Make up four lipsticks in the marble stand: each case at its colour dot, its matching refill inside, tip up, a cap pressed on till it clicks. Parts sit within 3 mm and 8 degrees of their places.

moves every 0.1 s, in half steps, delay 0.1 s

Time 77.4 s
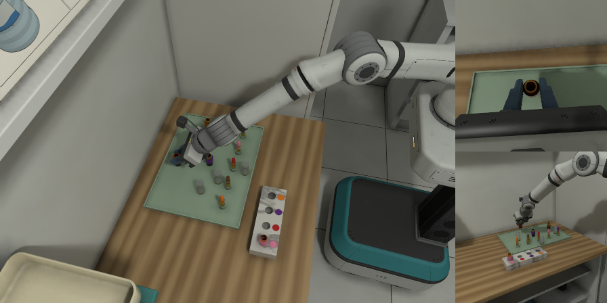C553 R457717405434574515522501597026e574624410

R589490442500492500500
R593502441500494498500
R593508439500494498500
R593508439
R593508441500496500500
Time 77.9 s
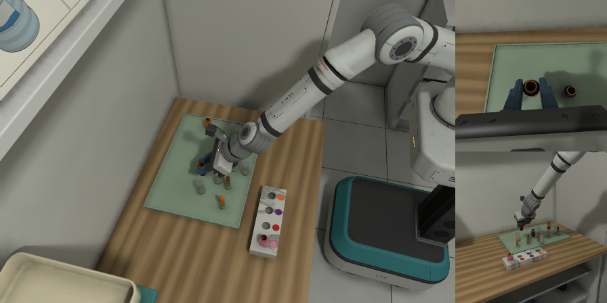C553 R479713391434574511517500599026e583605402

R591508442500494500500
R591508442500494500500
R591508440500494500500
R591508440498494500500
R591508442498494500500
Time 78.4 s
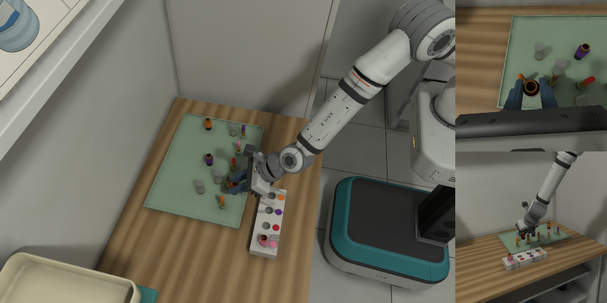C553 R502715376433574508512500599026e592595392

R591508442500494498500
R587506442
R578506449500496500500
R567506457500496500500
R548504469
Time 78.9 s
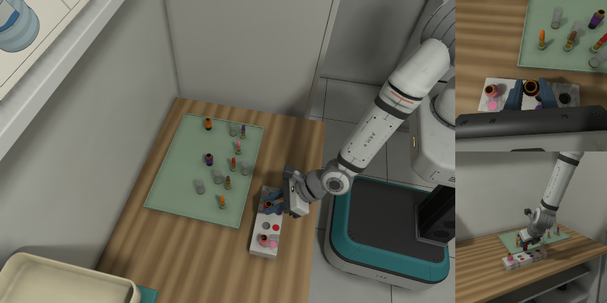C553 R525717361433574505508500600026e601590382

R532502480500498500500
R517502490
hold
hold
hold
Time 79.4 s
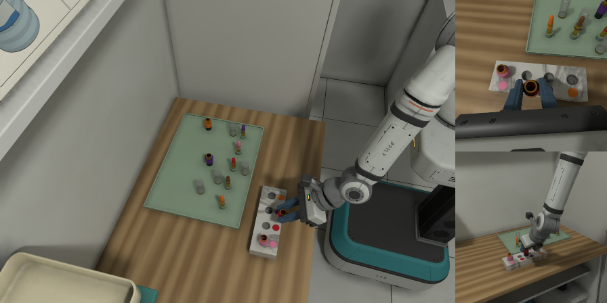C553 R533717356433574504506500600026e605589378

R486500498
R473502493
R462504491
R459504491
R465504493
